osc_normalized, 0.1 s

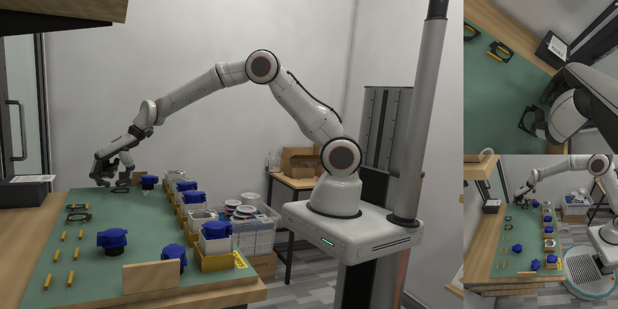R 656 -441 32, 0 0 -100, 98 -22 0, 3, tips 24 48 155, 26 84 156, 9 62 106, -14 57 94, -30 55 84. Base. Camera 829 684 380, -48 -85 -19, -87 48 5

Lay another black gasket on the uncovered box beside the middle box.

[0.002, 0.001, -0.026, 0.000, 0.000, 0.000, 0.95, 0.000, 0.000, 0.000, 0.000, 0.000, 0.000, 0.000, 0.000, 0.000, 0.000, 0.000, 0.000, 0.000, 0.000, 0.000, 0.000, 0.000, 0.000]
